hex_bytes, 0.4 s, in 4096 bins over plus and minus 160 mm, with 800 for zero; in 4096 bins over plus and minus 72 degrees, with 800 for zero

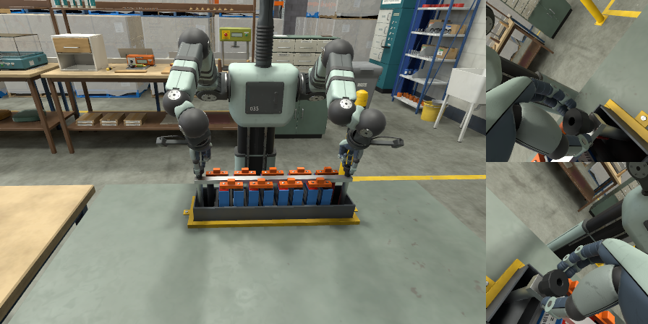R -122 407 717, -1 100 -1, 4 1 100, 36, tips 13 14 105, 20 62 106, 5 64 105, -8 34 55. L 331 409 741, 0 100 -1, -3 -1 -100, 35, tips 13 -15 104, 20 -63 106, 5 -63 105, -9 -33 55. Base. Camera 572, 1 47 88, 100 -2 0

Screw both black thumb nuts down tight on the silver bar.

800800800800800800D8B80283F8018017D98027FF797800800800800800800800800800800D798027E780180084A80080083E800800800800800800800
